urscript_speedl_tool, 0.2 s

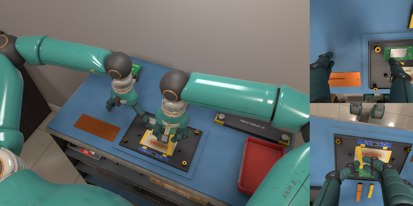R 23 633 357, -4 100 0, -97 -4 25, 5, tips 0 -12 146, 12 10 146, -12 11 147. L -113 666 468, -1 100 3, 87 3 -50, 126, tips 0 76 145, 12 -74 146, -12 -74 146. Base. Camera 700, -3 79 61, 100 4 0

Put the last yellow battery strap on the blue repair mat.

speedl(in_tool([-0.005, -0.005, -0.002, -0.07, 0.00, -0.29]), a=5) # right
rq_move(243) # right
set_thumb([0.000, 0.000, 0.000]) # right
set_index([0.000, 0.000, 0.000]) # right
set_middle([0.000, 0.000, 0.000]) # right
speedl(in_tool([0.000, 0.000, 0.000, 0.00, 0.00, 0.00]), a=5) # left
rq_move(17) # left
set_thumb([0.000, 0.000, 0.000]) # left
set_index([0.000, 0.000, 0.000]) # left
set_middle([0.000, 0.000, 0.000]) # left
set_base([0.000, 0.000, 0.00])
